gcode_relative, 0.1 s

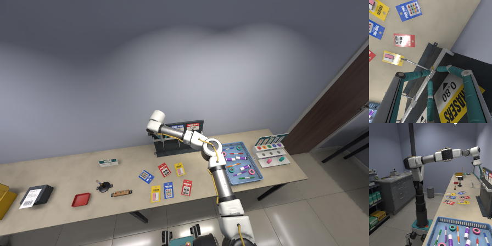R 723 57 257, 20 0 -98, 98 -1 20, 27, tips 0 -7 200, 23 13 200, -23 13 199. Base. Camera 69 -16 1098, 69 -11 -72, -15 -99 0

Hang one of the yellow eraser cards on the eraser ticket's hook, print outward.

G91 G1 X-14.3 Y-5.0 Z4.0 A-0.2 B0.3 C0.3 S37.3
M100 (thumb) 0.0 -5.5 0.4
M100 (index) 4.7 3.0 0.4
M100 (middle) -4.7 3.0 0.5
